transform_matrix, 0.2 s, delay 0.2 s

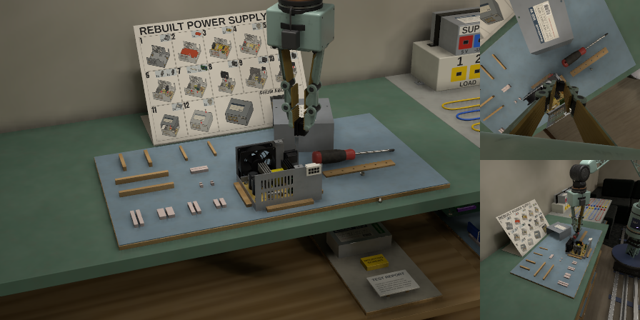R 1001 -22 156, -1 0 -100, -97 26 1, 21. Base. Camera 802 1435 816, 20 -86 -46, -98 -21 -3
matrix: -0.260 -0.965 -0.013 1.001 -0.966 0.260 0.003 -0.022 0.000 0.013 -1.000 0.156; gripper: 0.021
base: 0.000 0.000 0.000

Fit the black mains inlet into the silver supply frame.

matrix: -0.689 -0.724 -0.004 1.020 -0.725 0.689 0.004 -0.028 0.000 0.006 -1.000 0.158; gripper: 0.016
